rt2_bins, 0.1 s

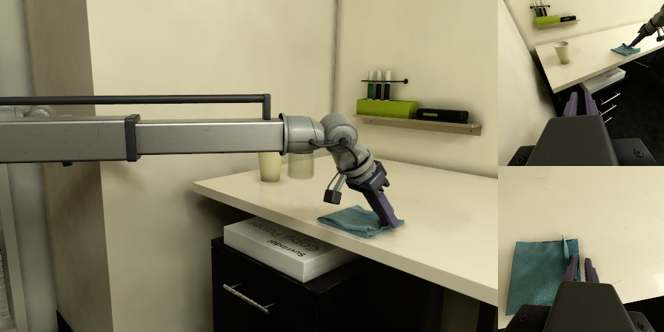R 908 -690 767, 59 -13 -80, -22 -97 0, 14. L 628 -125 860, 81 -41 -41, -45 -89 0, 14. Camera 149 -1140 1068, 63 74 -22, 76 -65 0

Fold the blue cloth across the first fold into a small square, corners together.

0 127 127 133 126 120 132 211 128 128 128 128 128 128 211
